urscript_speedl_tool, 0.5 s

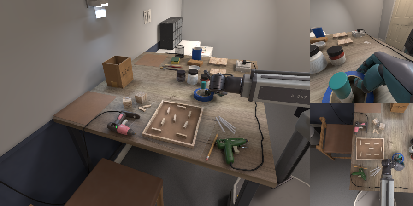R 305 527 863, -27 78 56, 90 0 43, 15, tips 17 28 122, 24 58 122, 7 58 123, -8 29 65, -17 31 57. Camera 549, -3 56 83, 100 5 0

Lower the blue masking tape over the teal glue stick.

speedl(in_tool([0.033, 0.003, -0.042, 0.00, 0.00, 0.00]), a=5)
rq_move(169)
set_thumb([-0.001, -0.013, 0.000])
set_index([0.000, 0.021, 0.003])
set_middle([0.000, 0.022, 0.001])
set_ring([-0.001, 0.002, 0.018])
set_little([-0.001, 0.000, 0.015])
